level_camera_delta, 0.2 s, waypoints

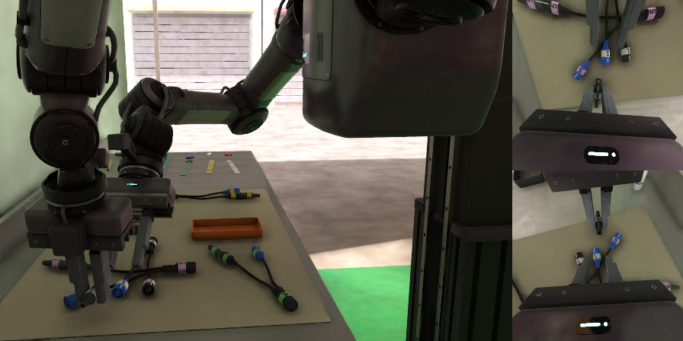R -188 273 652, -5 76 -65, -100 0 8, 29. L -204 277 560, 1 98 18, 100 1 -9, 15. Base. Camera 1136, 0 22 98, 100 0 0

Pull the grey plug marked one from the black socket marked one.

R500506493500500500500 L500500500500500500485
